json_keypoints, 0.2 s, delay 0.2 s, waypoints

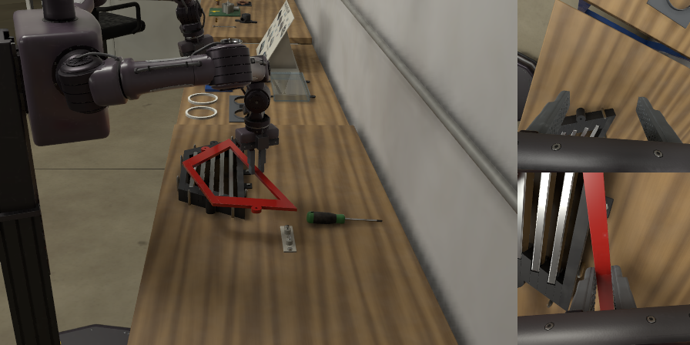R 521 -94 95, 1 0 -100, 100 2 1, 18. L 523 397 220, 19 -4 -98, 98 0 19, 80. Base. Camera -65 -1492 845, 35 82 -45, 92 -38 2
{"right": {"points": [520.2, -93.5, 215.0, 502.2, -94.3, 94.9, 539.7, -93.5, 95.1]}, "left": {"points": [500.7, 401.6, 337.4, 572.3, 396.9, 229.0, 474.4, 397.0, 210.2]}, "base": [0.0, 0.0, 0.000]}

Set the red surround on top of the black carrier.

{"right": {"points": [520.4, 2.8, 214.3, 510.2, 4.8, 94.3, 529.8, 0.0, 94.2]}, "left": {"points": [500.9, 401.2, 337.7, 572.2, 396.0, 229.2, 474.2, 396.6, 210.6]}, "base": [0.1, -0.1, 0.001]}
